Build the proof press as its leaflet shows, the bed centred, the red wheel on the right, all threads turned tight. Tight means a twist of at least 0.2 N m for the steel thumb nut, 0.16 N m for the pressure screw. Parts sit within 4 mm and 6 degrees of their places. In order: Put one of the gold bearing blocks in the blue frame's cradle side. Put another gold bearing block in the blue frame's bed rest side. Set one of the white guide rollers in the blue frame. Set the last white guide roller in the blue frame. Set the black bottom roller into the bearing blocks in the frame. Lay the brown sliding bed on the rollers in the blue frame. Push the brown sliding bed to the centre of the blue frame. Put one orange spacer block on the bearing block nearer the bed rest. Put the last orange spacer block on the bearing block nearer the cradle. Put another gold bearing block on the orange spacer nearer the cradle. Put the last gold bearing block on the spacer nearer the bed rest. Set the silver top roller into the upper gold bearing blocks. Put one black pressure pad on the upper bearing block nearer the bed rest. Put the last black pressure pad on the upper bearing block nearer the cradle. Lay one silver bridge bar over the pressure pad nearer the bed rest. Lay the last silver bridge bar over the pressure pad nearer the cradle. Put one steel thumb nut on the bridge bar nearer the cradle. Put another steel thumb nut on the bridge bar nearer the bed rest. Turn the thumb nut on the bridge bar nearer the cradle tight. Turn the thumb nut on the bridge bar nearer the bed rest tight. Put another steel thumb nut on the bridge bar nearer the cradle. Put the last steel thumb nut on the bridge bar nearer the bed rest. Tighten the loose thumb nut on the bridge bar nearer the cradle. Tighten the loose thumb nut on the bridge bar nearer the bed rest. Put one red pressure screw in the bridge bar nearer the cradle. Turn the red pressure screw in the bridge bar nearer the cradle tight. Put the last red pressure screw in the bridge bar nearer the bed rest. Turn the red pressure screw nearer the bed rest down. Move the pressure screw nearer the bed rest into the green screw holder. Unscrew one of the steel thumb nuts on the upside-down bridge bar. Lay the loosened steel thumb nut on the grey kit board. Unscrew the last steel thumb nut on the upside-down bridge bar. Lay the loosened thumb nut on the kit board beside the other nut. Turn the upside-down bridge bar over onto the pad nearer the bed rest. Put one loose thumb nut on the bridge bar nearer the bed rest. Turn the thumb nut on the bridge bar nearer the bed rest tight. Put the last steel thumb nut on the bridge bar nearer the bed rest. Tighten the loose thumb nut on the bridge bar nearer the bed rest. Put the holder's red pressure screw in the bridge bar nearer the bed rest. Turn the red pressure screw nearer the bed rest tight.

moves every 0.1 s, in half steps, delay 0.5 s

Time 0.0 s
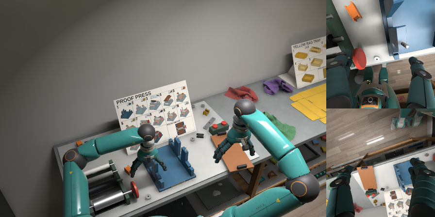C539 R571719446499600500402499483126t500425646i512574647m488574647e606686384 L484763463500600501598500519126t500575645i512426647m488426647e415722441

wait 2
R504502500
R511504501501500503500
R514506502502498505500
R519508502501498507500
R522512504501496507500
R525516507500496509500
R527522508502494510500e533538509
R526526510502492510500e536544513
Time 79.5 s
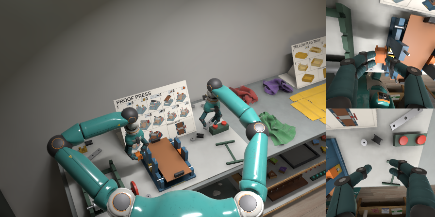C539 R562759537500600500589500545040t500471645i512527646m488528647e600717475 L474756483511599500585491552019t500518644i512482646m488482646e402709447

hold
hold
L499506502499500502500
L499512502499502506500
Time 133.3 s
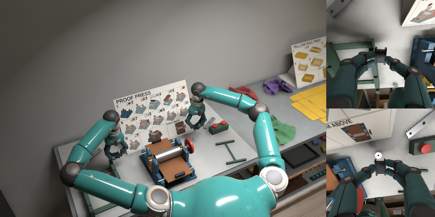C539 R542767542500600499594500534019t500482645i512517646m488517646e608716509 L444767488500600500594500535019t500518644i512482646m488482646e420718419

hold
hold
hold
hold
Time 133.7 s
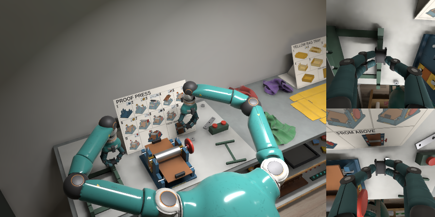C539 R534767544500600499590500544019t500482645i512517646m488517646e603716518 L442767480500600500589500545019t500518644i512482646m488482646e425718408

hold
R494470480500500496500 L528490502499500497500t500476489i500522491m500522491
R487444456500500491500 L560478504501500494500
R479438428501500489500 L584468504500500491500
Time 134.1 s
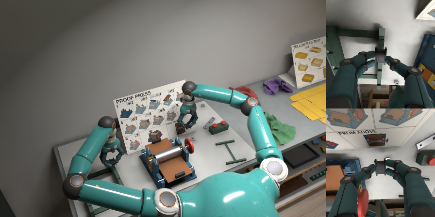C539 R533767544500600499590500544019t500482645i512517646m488517646e603716518 L442767480500600500589500545019t500518644i512482646m488482646e425718408

R474446406501500489500 L596466503498500490500
R470454395502500487500 L601464506498500490500
R469464392500498487500e454452465 L603464507501500489500e516478545
R467480392500498487500e453452460 L603462507501500489500e520474547
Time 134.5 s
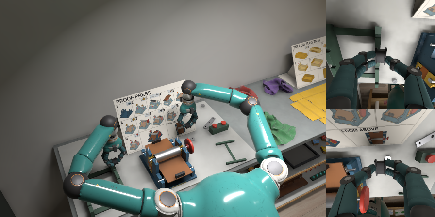C539 R532763541502600499590498544019t500482645i512517646m488517646e602714517 L446766480501600499589499545019t500518644i512482646m488482646e425718409

R471500398500500487500e450470465 L597466506499500488500e520478547
R482528436499500488500 L571490505
R491544476 L540510504500500496500
R497534496 L517512501
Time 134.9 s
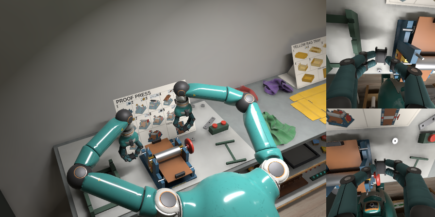C539 R527752520511599500589490544019t500482645i512517646m488517646e595706513 L468758481508600499589493545019t500518644i512482646m488482646e427715417

R500510500 L504504500
L500500500501500498500
hold
R502502501 L500500500
